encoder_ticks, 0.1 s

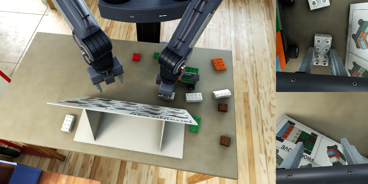R joints 8 50 19 92 -46 52 14, 513 -159 113, 0 0 -100, -42 91 0, 72. L joints -9 65 6 85 -40 41 -63, 512 60 31, 0 0 -100, 95 -30 0, 30. Torso joints 529. Base. Camera 895 -20 773, -47 -5 -88, 0 100 -5
2137,2618,2263,3096,1522,2634,2204,72,1944,2787,2113,3020,1594,2513,1336,30,529,0,0,2048

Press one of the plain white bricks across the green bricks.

2137,2618,2263,3095,1522,2634,2204,72,1944,2788,2112,3021,1593,2512,1337,12,529,0,0,2048
